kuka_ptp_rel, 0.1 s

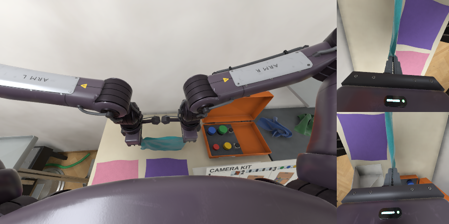R joints 112 31 -112 131 -70 8 97, 330 -89 250, -1 0 -100, 100 2 -1, 2. L joints 112 36 -113 133 -71 7 96, 327 115 249, 0 0 -100, -100 -2 0, 2. Torso joints 834. Base. Head -3 54. Camera 128 -3 735, 58 -3 -81, -5 -100 0

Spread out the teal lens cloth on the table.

R: PTP_REL {A1 0.00, A2 -0.06, A3 0.23, A4 0.26, A5 -0.12, A6 0.05, A7 0.35}
R: GRIP(0.0)
L: PTP_REL {A1 0.06, A2 0.02, A3 0.14, A4 0.27, A5 -0.06, A6 0.06, A7 0.27}
L: GRIP(0.0)
SET_torso({t1 1.0})
